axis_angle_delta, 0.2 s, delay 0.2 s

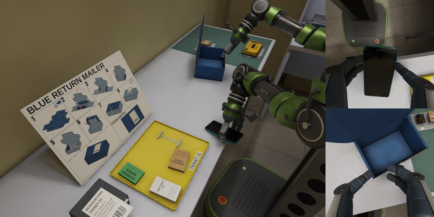R 455 -190 155, 42 -3 -91, 7 -100 6, 30, tips 0 -24 146, 12 23 147, -12 23 146. L 212 163 24, -13 0 -99, 7 100 -1, 65, tips 0 41 145, 12 -42 146, -12 -42 147. Base. Camera 35 778 667, 49 -57 -66, -75 -66 1

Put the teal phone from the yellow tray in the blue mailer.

right position: 0.0 0.0 0.0; gripper: 3.0; thumb: 0.0 0.0 0.0; index: 0.0 0.0 0.0; middle: 0.0 0.0 0.0
left position: 3.3 1.2 0.1; rotation: 0.01 0.03 -1.00 22.7; gripper: 5.0; thumb: 0.0 -2.1 -0.4; index: 0.0 1.8 -0.2; middle: 0.0 1.7 -0.2
base: 0.0 0.0 0.0
